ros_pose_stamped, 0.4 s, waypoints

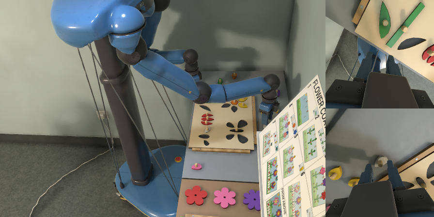R 596 5 45, 0 0 -100, -46 -89 0, 34. L 222 160 73, 0 0 -100, 46 -89 0, 35. Base. Camera 497 -1203 1185, -24 72 -65, 97 21 -13
right_pose: {position: {x: 0.5963, y: 0.0046, z: 0.0446}, orientation: {x: 0.972, y: -0.234, z: -0.002, w: 0.002}}
right_gripper: {position: 0.0344}
left_pose: {position: {x: 0.2216, y: 0.1602, z: 0.0727}, orientation: {x: -0.972, y: -0.234, z: -0.003, w: 0.000}}
left_gripper: {position: 0.0345}
base: {forward: 0.0000, left: 0.0000, turn_left: 0.000}

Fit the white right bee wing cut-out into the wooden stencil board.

right_pose: {position: {x: 0.5949, y: 0.0041, z: 0.0251}, orientation: {x: 0.972, y: -0.234, z: -0.002, w: 0.001}}
right_gripper: {position: 0.0206}
left_pose: {position: {x: 0.2214, y: 0.1602, z: 0.0727}, orientation: {x: -0.972, y: -0.234, z: -0.003, w: -0.001}}
base: {forward: -0.0001, left: 0.0000, turn_left: 0.000}
